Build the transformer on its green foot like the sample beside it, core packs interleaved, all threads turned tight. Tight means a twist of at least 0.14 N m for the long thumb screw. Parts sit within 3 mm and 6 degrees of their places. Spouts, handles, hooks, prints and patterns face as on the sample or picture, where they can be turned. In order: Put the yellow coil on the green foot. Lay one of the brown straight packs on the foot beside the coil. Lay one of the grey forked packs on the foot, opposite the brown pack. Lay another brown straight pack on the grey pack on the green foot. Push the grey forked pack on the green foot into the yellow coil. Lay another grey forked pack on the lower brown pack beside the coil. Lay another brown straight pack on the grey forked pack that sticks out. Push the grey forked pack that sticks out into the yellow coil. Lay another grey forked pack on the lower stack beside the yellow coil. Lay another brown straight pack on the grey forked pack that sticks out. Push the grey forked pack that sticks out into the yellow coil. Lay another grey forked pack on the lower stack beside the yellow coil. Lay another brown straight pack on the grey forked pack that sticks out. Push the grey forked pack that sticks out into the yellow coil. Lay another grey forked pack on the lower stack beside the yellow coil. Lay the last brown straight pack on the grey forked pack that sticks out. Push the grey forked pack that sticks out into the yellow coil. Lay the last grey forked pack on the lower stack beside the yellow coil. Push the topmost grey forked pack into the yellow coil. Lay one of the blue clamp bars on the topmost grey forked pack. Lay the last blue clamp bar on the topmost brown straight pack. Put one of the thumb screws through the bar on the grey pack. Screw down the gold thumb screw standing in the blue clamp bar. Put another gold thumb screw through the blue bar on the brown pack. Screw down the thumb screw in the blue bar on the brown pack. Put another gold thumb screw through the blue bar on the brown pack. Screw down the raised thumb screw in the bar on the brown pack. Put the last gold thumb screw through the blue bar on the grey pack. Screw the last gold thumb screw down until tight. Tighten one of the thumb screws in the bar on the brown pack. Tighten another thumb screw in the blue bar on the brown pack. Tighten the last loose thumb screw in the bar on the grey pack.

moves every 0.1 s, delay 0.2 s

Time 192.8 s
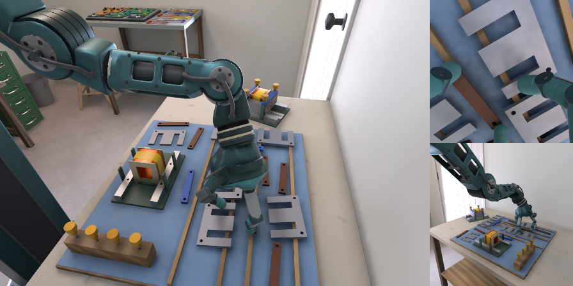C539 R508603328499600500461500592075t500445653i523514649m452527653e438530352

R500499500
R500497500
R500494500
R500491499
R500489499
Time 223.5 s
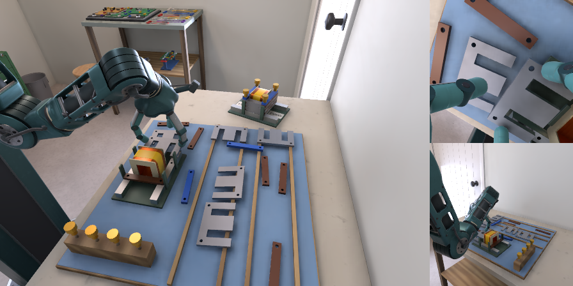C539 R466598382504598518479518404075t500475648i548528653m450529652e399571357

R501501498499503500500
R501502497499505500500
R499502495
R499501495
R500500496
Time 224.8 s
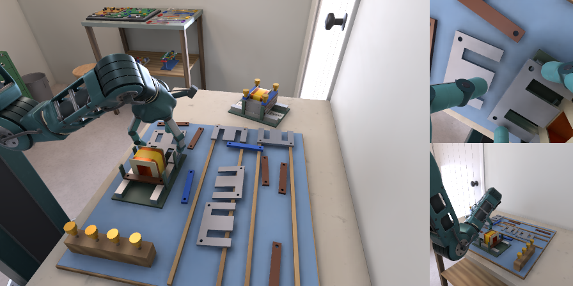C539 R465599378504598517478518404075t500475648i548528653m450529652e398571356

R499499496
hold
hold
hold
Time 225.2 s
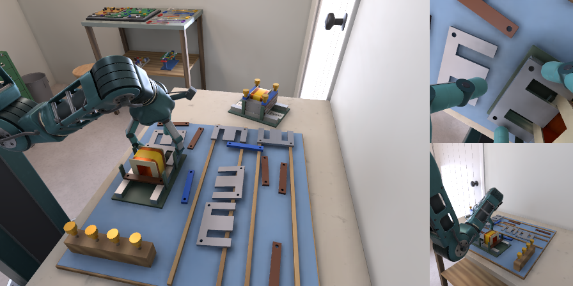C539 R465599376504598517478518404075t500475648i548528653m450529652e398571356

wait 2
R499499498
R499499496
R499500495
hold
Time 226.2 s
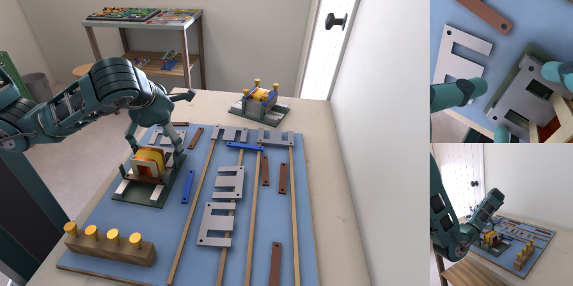C539 R464599374504598517477518404075t500475648i548528653m450529652e398571355

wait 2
Rt500497501i470483493m530482494
Rt500484504i484491498m518490499
Rt500470505i499500500m503498500
Rt500469503i505503500m497502500
Rt500479501i506503500
Ri506504500m496502500
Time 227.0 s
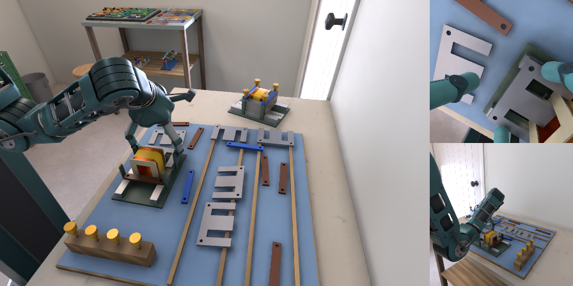C539 R464599374504598517477518404085t500460652i548528653m450529653e398571355

Ri503502500m496502500
Ri501500500
hold
hold
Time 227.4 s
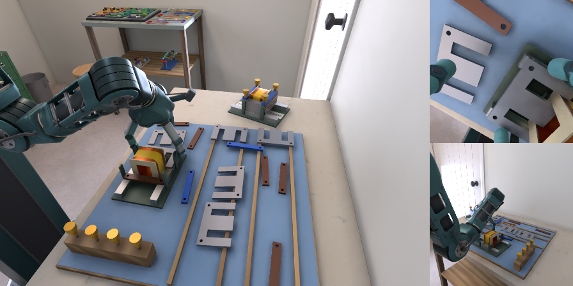C539 R464599374504598517477518404106t500439653i554531653m446531653e398571355

hold
R500491503t500499500m499501500
R503481505500500501500
R512475504500503501500m500500499
R522476499501508500500m501499500
R533482485501516499500
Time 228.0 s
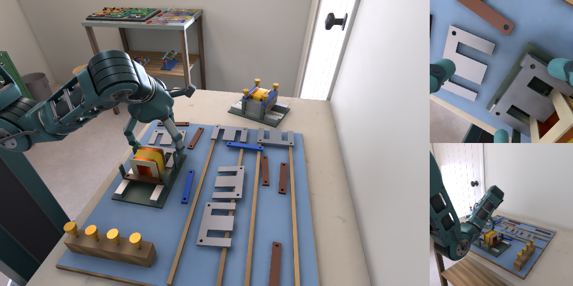C539 R465595375504598517477517404108t500439653i554531653m445532653e400570355

R541489470501522499500
R543494461501526499500
R542497458501527499500
R541499457501527499500
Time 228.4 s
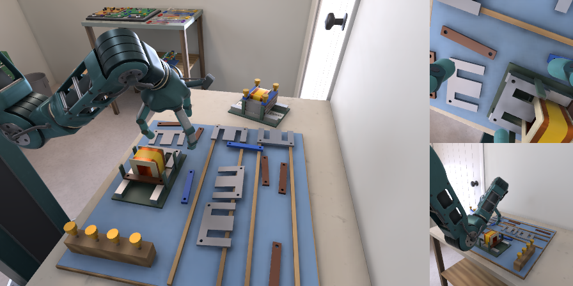C539 R475588372507598517462518409107t500438653i554531653m446531652e409567353

R541500456500528498500
R540502455500528498500
R539503454500527498500
R537504453500527498500
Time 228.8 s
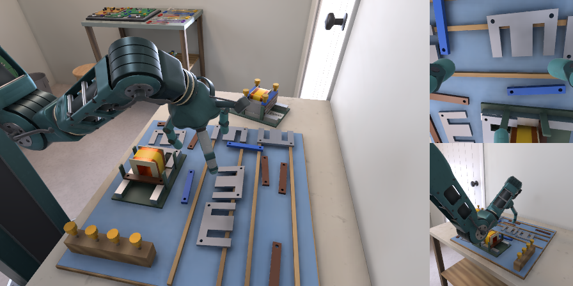C539 R495587352514598514428520433107t500438653i554531653m446531653e417563347

R536505453500527498500
R536507453499527498500
R536508453499527498500
R534510452499527498500
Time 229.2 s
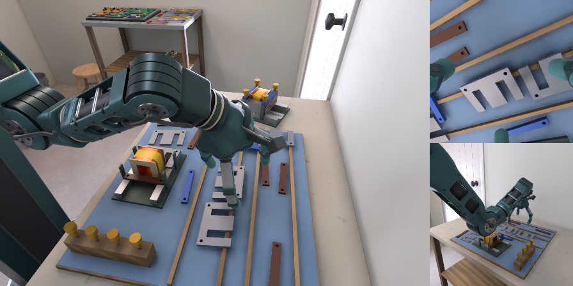C539 R510588333520598509409522466107t500438653i554531653m446531653e424558342

R532512451499527498500
R527516453499525498500
R521519456498522498500
R511519467498515498500
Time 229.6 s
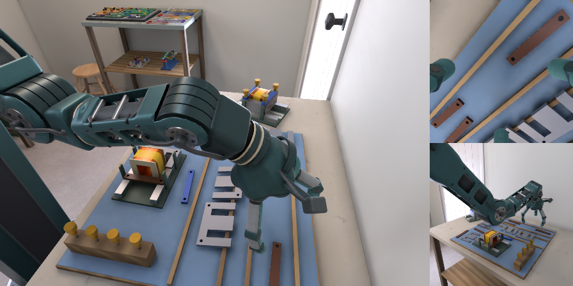C539 R524592312523597500403523502107t500438653i554531653m446531653e433549336

R503516479499509499500
R499511490
hold
hold
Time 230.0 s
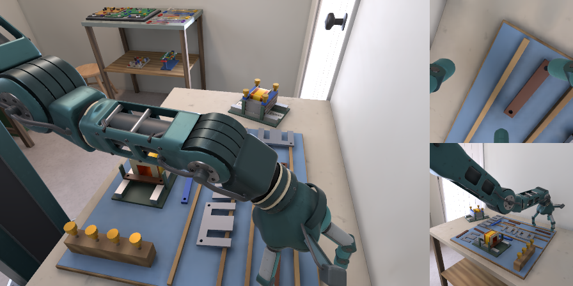C539 R530599298524597494406525524107t500438653i554531653m446531653e439541332

hold
R500503501500500499500
R501506500
R501508500
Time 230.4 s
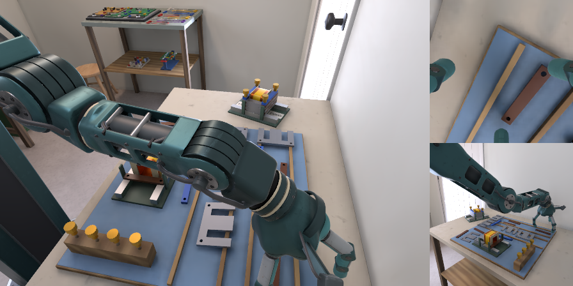C539 R529600297524597493406525525107t500438653i554531653m446531653e439541332

R502506499
R502505500
R501503500t500502500i498499500m502499500
R500503500t500508500i493496500m507496500
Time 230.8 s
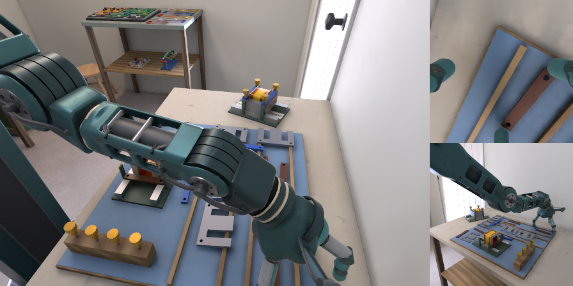C539 R530603297525597493407526525107t500438653i554531653m446531653e439540331

R500502500t500511500i490494500m510494500
Rt500510500i490494500m510494500
Rt500506500i490494500m510494500
Rt500504500i499500500m501500500
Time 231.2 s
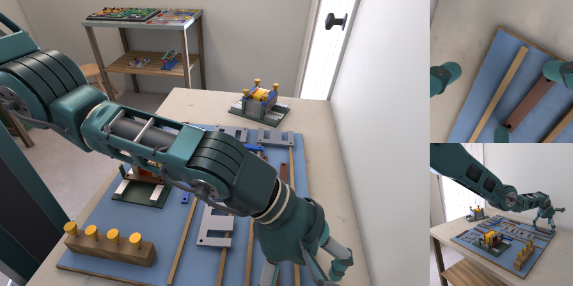C539 R530604297525597493407526525094t500447653i548528653m450529652e440539331

Rt500504500
R500502500t500504500
Rt500501500i498499500m503499500
Rt500507498i488493499m512493499
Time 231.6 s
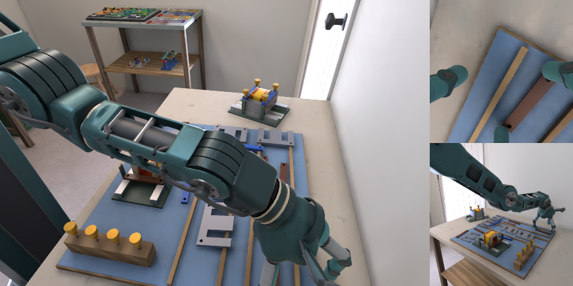C539 R530604297525597493407526525090t500453653i548528653m450529652e440539331

R500501500t500515497i477487497m523487497
R500500500t500522494i467481492m533481493
R500498500
R500496500t500508497
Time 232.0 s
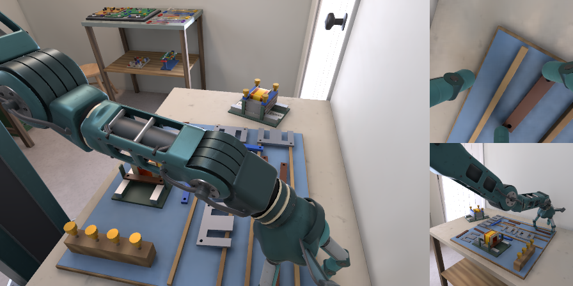C539 R530604297525597493407526525082t500464651i548528653m451529652e440539331

R500492500t500501500
R500489500
R500489501
R500490500
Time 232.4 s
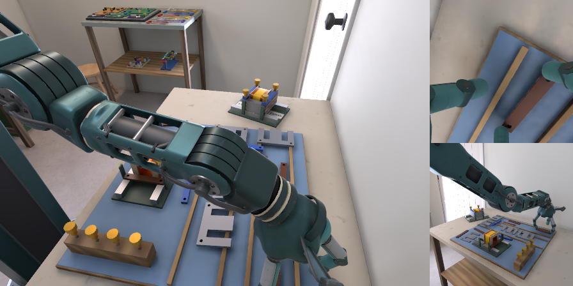C539 R530601297525597493407526525075t500476647i548528653m451529652e440540331

R500493500
hold
hold
hold
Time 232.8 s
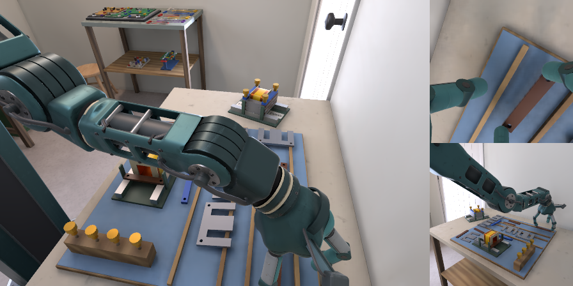C539 R530598297525597493407526525075t500475647i548528653m451529652e439541331

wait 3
R500496500e500497500
R500489500e500490500
R500481500e500483500
R499475500e499480501
R499474500e499479501
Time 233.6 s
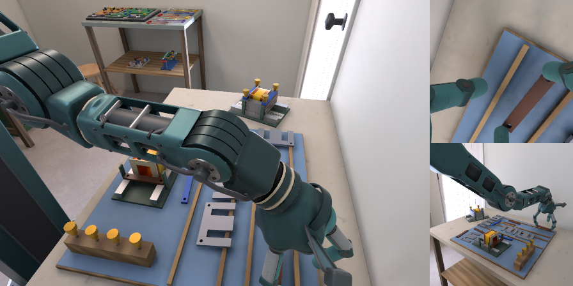C539 R530596297525597493407526525075t500475647i548528653m451529652e439539331

R500476500e500479500
R500479500e500479500
R500480500e500479500
R500480501e500479501
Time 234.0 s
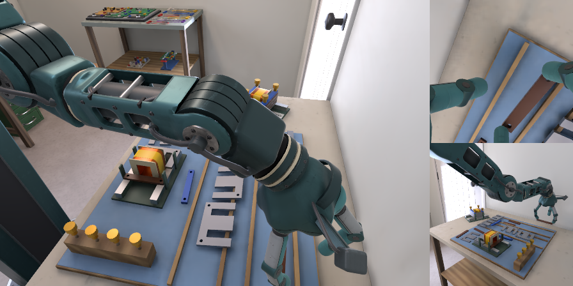C539 R530585297525597493407526525075t500475647i548528653m451529652e439531331

R500478501e500479500
R500479500e500479500
R500480500e500479500
R500480500e500479500
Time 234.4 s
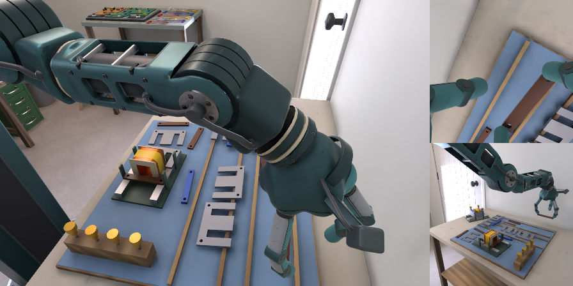C539 R530576297525597493407526525075t500475647i548528653m451529652e439522332

R500482500e500479500
R500488500e500481500
Re500489500
hold
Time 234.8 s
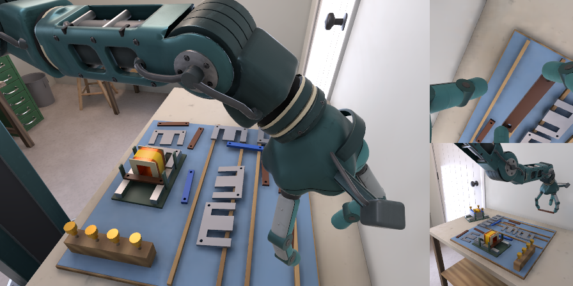C539 R530569297525597493407526525075t500475647i548528653m451529652e439513332

hold
hold
hold
R498497511500496501500
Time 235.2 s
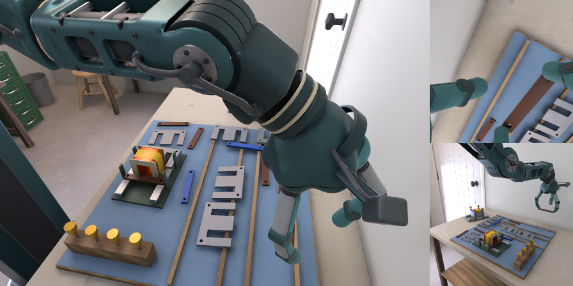C539 R530568297525597493407526525075t500475647i548528653m451529652e439511331

R496496523500491502500
R487499538500484503500
R477503547501477504500
R469506552501473505500
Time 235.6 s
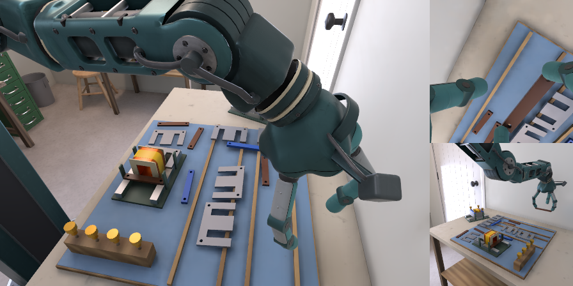C539 R530568301524597495405525519075t500475647i548528653m451529652e438513333

R466506551500472505500
R464509550499472506500
R463510549499472506500
R462511548499472505500
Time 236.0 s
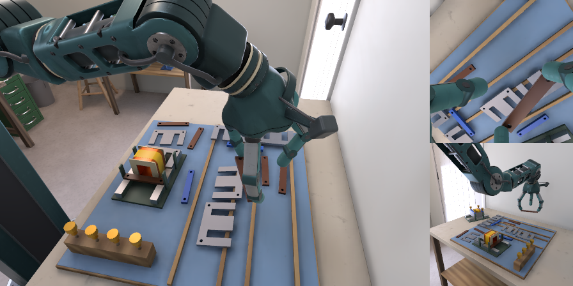C539 R517570324518598503404518481075t500475647i548528653m451529652e429524340

R462512548499472505500
R461513547498472505500
R460514546497473505500
R460516545497473505500
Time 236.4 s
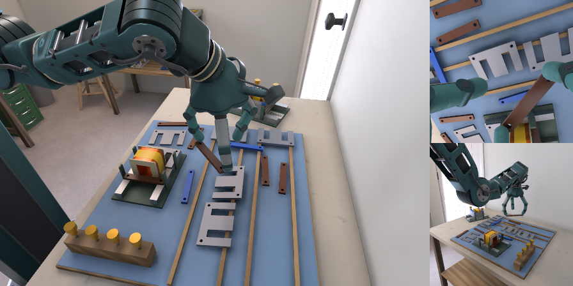C539 R501575344510599505418511444075t500475647i548528653m451529652e419531347

R460518544497473504500
R459520543497473503500
R458523540497474503500
R458527535496477503500
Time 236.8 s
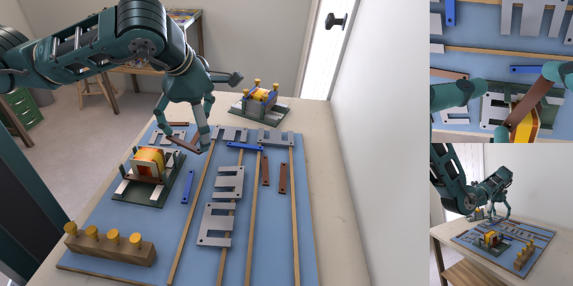C539 R487580361503600503441504419075t500475647i548528653m451529652e410537354

R461530528497480502500
R471529516498486501500
R482523506499492501500
R492513500
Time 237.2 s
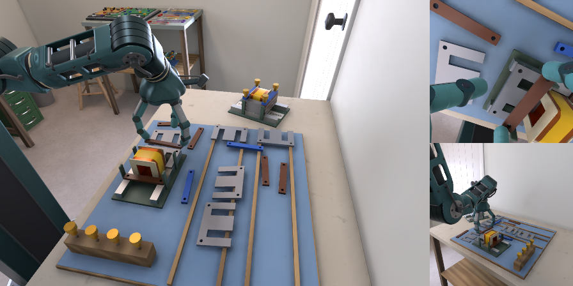C539 R468593376500600498474498404075t500475647i548528653m451529652e399541359

hold
R500500499
hold
hold
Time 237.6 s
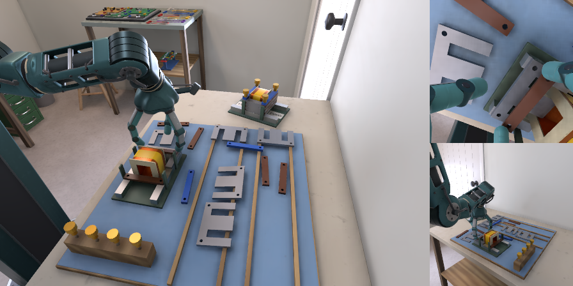C539 R465598377499600497478497402075t500475647i548528653m451529652e395542359

hold
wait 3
R500500499502503500500
R499500498503506500500
R498501496
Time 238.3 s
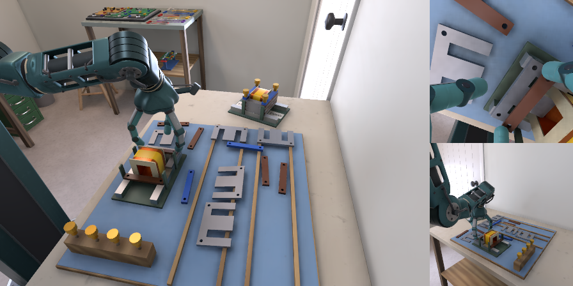C539 R465598377499600497478497403075t500475647i548528653m451529652e395542359

R499501495
R500501496
R501500498
R500500498500497500500
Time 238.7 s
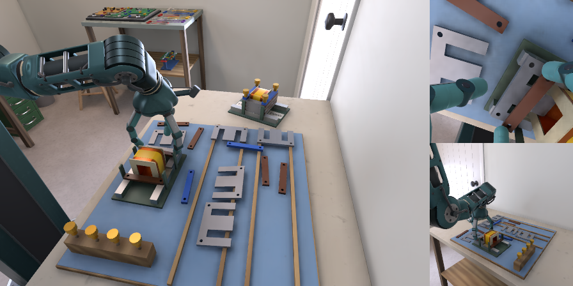C539 R464598375499600500473499404075t500475647i548528653m451529652e394542358

R499500498500495500500
R498500499500496500500
R499500499
hold
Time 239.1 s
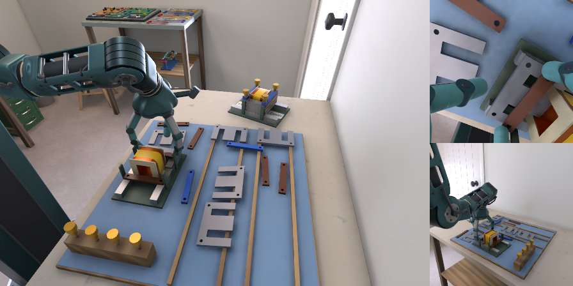C539 R464598375499600500475500403075t500475647i548528653m451529652e395542358

hold
R499500500
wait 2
R500500500
hold
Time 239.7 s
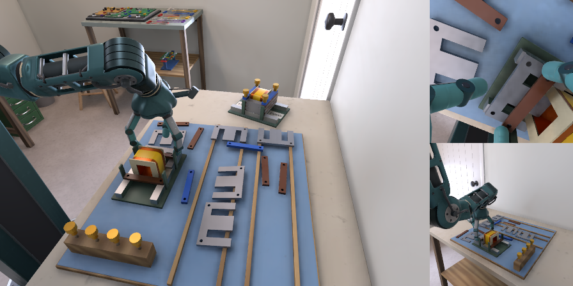C539 R464598374499600500477500403075t500475647i548528653m451529652e394542358

Rt500494502i473484495m527484495
Rt500480505i488493499m513493499
Rt500469505i501501500m501500500
Rt500472503i504502500m497501500
hold
Ri504502500
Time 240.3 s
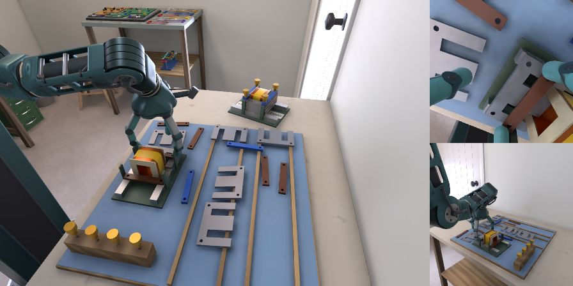C539 R464598374499600500477500403091t500451653i549528653m451529652e394542358

Ri501501500
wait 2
R500493501492499502500t500496500i503502500m496502500
R500486500484499503500t500491500i507504500m493504500
R499487492476500505500
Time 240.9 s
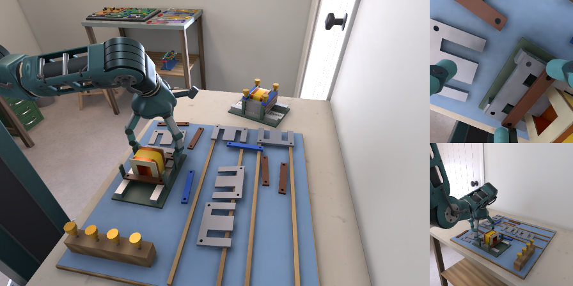C539 R464598374499600500477500403103t500440653i552530653m448530652e394542358

R496495481472501506500m495503500
R494502474477500505500m496502500
R494504472487500503500m499501500
R494504477495500501500
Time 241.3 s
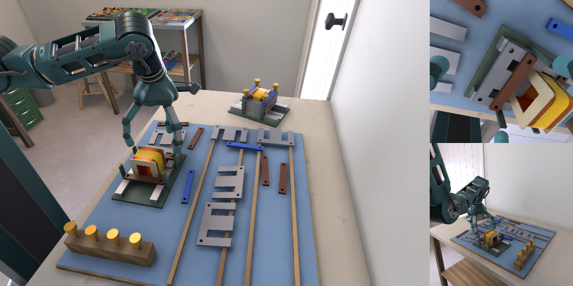C539 R463594370493595470479469407118t500432653i558534653m442533653e399541361

R496501483
R497500488
R498500489
R498500488t500502500
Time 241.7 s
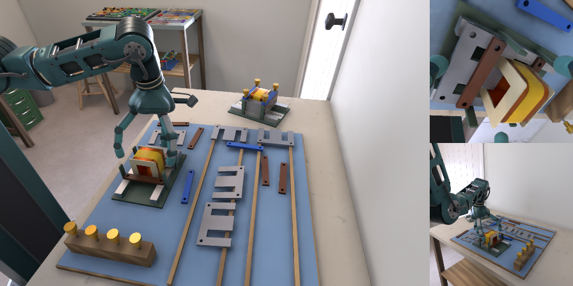C539 R461595360490591459480458412120t500431653i559534653m441534653e397541361

R497500488
R497500488t500503500
R497500489
R498500492t500503500
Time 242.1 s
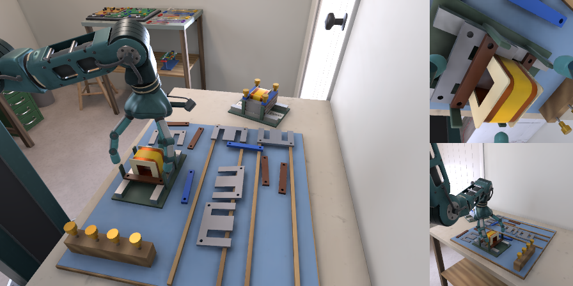C539 R460595356490591459480458412120t500430652i559534653m441534653e396541359

R499500494
hold
hold
Rt500502500
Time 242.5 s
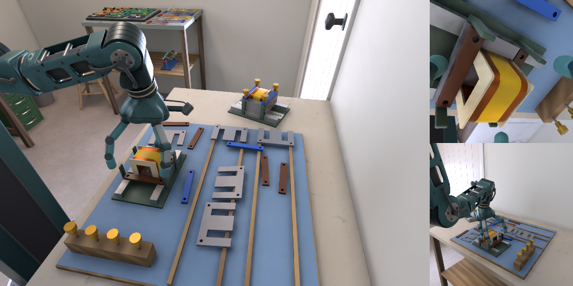C539 R459595352490591459480458412120t500431652i559534653m441534653e395542359

hold
R500498501t500501500i498499500m502499500
R502491507501500500500t500499500i496498500m504498500
R504481513502500499500
R509469514506502498500i496498500m504498500
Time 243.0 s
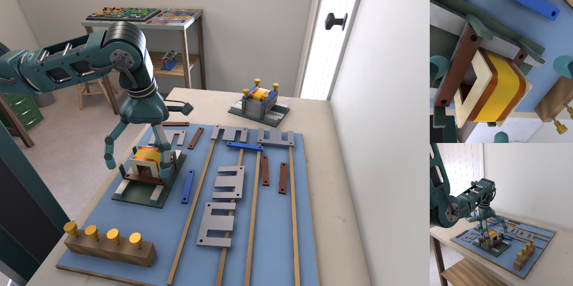C539 R459595352490591459480458412118t500433652i558533653m442534653e395542359

R515462512509505498500t500507501i493496501m507496501
R532464511509512498500t500503500i499499500m501499500
R547470512508518498500t500505500m501500500
R557475513507521497500t500507500i491495499m509495499
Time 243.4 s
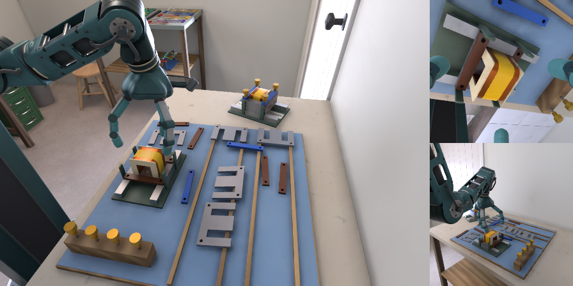C539 R464582358491594468474467409107t500435653i552530653m447530653e399541359

R558477514506522496500t500501500i501501500m499500500
R558477514506522495500t500504500i496498500m504498500
R557477514506522495500t500498500i505503500m495503500
R557478514506522494500
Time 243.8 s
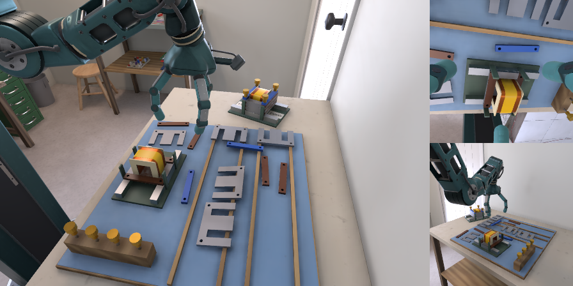C539 R487572364487597480447476419100t500439653i550529653m450529653e419533359

R557479515505522494500
R558480515504522493500
R558481515504522492500
R556482514503521492500
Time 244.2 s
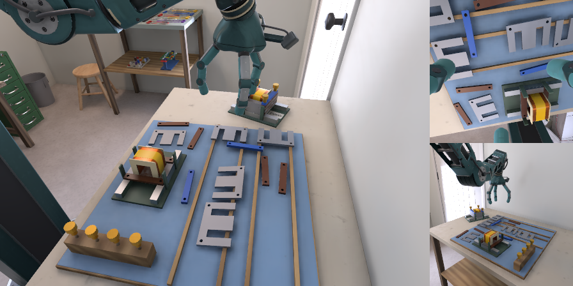C539 R510563370489599492423487438105t500438653i553530653m447531653e436520360

R550484513503519493500
R537488509502514494500
R522494505501509496500
R510499502
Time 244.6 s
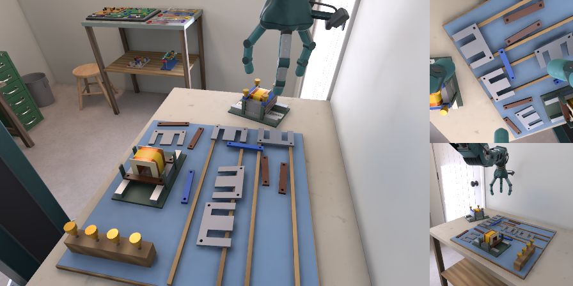C539 R532555375497600498407496463106t500438653i553531653m447531653e451501364

hold
hold
hold
hold
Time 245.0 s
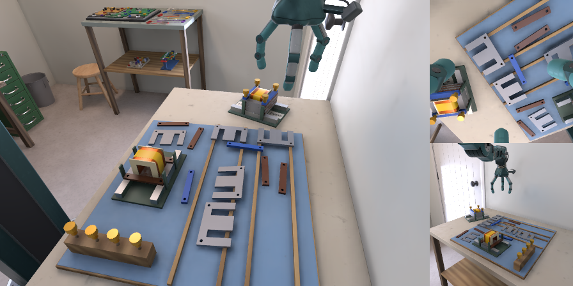C539 R536554376499600499405499468106t500438653i553531653m447531653e455494365

hold
R500502500
R500505500e499507500
R500511500e499514500
R499518500e499520500
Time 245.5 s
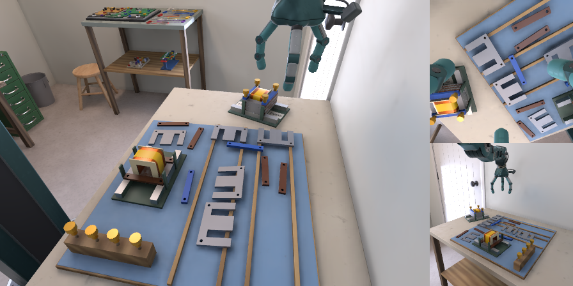C539 R536555376499600499405499468106t500438653i553531653m447531653e454494365

R500522500e499521500
R500527500e500522500
R500528500e500522500
R500525500e500522500
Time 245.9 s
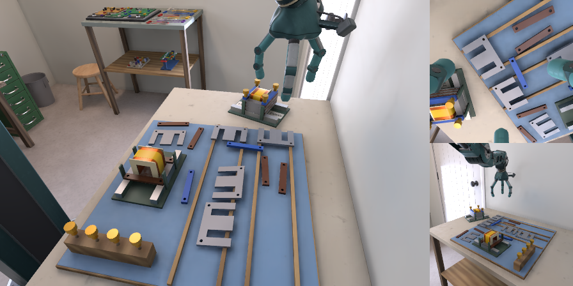C539 R536562376499600499405499468106t500438653i553531653m447531653e454501365

R501522500e500522500
R500521500e500523500
R500522500e500523500
R500522500e499523500
